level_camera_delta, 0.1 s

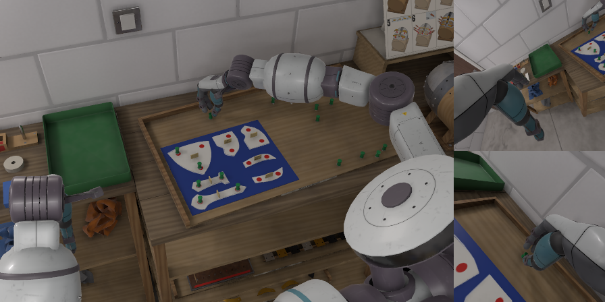R -41 1166 1311, -2 100 3, -69 -3 72, 15, tips 21 40 154, 34 75 155, 9 76 155. L -350 911 652, 0 100 0, 45 0 -89, 119, tips 21 14 152, 30 -130 154, 6 -130 154. Base. Camera 1221, 1 72 69, 100 -1 0

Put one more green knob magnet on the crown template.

R500511500500500500490t500505500i500493500m500495500 L500500500 B500500500
